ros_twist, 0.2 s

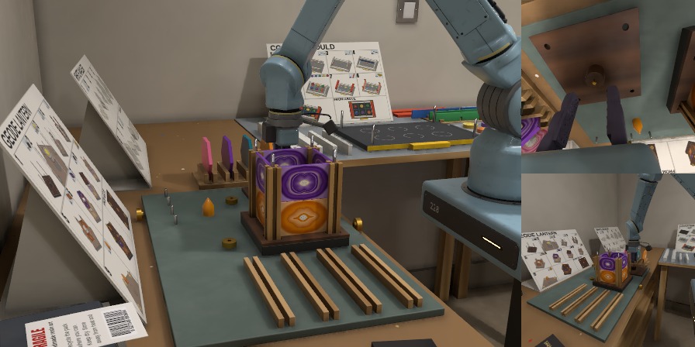R 468 -155 81, 0 0 -100, 0 100 0, 38. Base. Camera 806 905 406, -25 -92 -29, -97 26 0

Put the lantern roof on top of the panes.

twist: {linear: {x: -0.002, y: -0.007, z: -0.090}, angular: {x: 0.00, y: 0.00, z: 0.00}}
gripper: {position: 0.038}
cmd_vel: {linear: {x: 0.000, y: 0.000}, angular: {z: 0.00}}
